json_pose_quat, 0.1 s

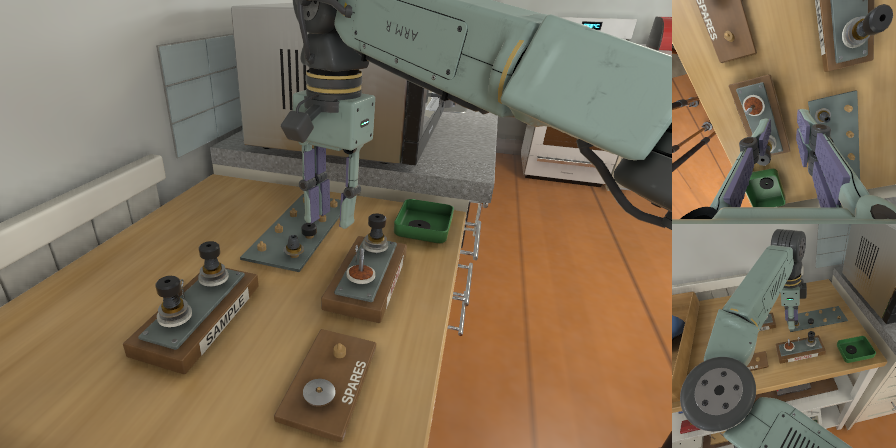R 753 54 116, 1 0 -100, 95 -31 1, 33. Camera 620 544 369, 22 -85 -48, -97 -26 1
{"arm": {"position": [0.753, 0.054, 0.116], "rotation": [0.001, 0.808, 0.589, 0.004], "gripper": 0.033}}

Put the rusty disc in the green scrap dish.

{"arm": {"position": [0.715, 0.075, 0.111], "rotation": [0.000, 0.808, 0.589, 0.000]}}
